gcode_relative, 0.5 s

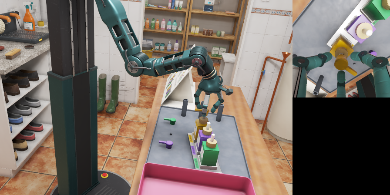R 550 125 169, 0 1 -100, -72 -70 -1, 46, tips 0 -31 152, 27 16 153, -27 16 152. Base. Camera 885 -862 692, -49 76 -44, 82 57 7

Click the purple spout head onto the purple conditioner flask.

G91 G1 X-5.0 Y-7.7 Z46.2 A2.7 B-9.1 C-1.2 S47.2
